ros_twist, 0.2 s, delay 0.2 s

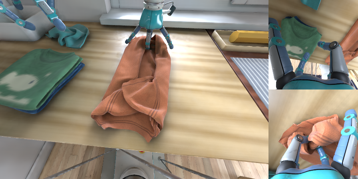R 520 -57 10, -3 0 -100, -98 22 3, 0, tips 0 -7 120, 92 0 112, 0 6 120, -91 0 113. L 409 221 144, -1 0 -100, 82 -57 -1, 36, tips 0 25 123, 96 0 109, 0 -24 123, -93 0 111. Base. Head 0 56. Camera 148 0 240, 56 0 -83, 0 -100 0

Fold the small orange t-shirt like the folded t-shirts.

right_twist: {linear: {x: -0.007, y: 0.001, z: -0.001}, angular: {x: 0.00, y: 0.00, z: 0.00}}
right_gripper: {position: 0.000}
right_thumb: {thumb_x: 0.000, thumb_y: 0.007, thumb_z: -0.006}
right_index: {index_x: -0.021, index_y: 0.000, index_z: 0.013}
right_middle: {middle_x: 0.000, middle_y: 0.000, middle_z: -0.011}
right_ring: {ring_x: 0.024, ring_y: 0.000, ring_z: 0.016}
left_twist: {linear: {x: 0.000, y: 0.000, z: 0.000}, angular: {x: 0.00, y: 0.00, z: 0.00}}
left_gripper: {position: 0.036}
left_thumb: {thumb_x: 0.000, thumb_y: 0.000, thumb_z: 0.000}
left_index: {index_x: 0.000, index_y: 0.000, index_z: 0.000}
left_middle: {middle_x: 0.000, middle_y: 0.000, middle_z: 0.000}
left_ring: {ring_x: 0.000, ring_y: 0.000, ring_z: 0.000}
cmd_vel: {linear: {x: 0.000, y: 0.000}, angular: {z: 0.00}}
head: {pan: 0.00, tilt: 0.00}
